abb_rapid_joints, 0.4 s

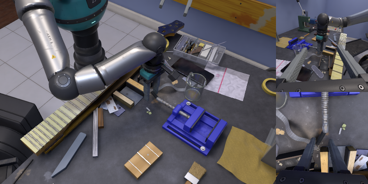R joints 57 30 -68 106 -117 101 78, 374 -66 21, 0 0 -100, -18 -98 0, 35. L joints -13 39 31 124 120 -80 135, 299 173 215, 29 -94 -17, -93 -31 18, 80. Torso joints 155. Camera 664 -551 719, -37 51 -77, 81 58 0
T_ROB_R: MoveAbsJ [56.7,30.3,-67.7,105.9,-116.7,100.6,77.5], vmax, fine, tool0;
T_ROB_R: g_MoveTo 34.9;
T_ROB_L: MoveAbsJ [-12.9,38.7,30.6,124.0,120.4,-80.1,135.2], vmax, fine, tool0;
T_ROB_L: g_MoveTo 80.0;
Set_torso [154.9];

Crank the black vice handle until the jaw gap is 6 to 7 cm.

T_ROB_R: MoveAbsJ [56.5,30.1,-67.4,106.0,-116.6,101.0,79.7], vmax, fine, tool0;
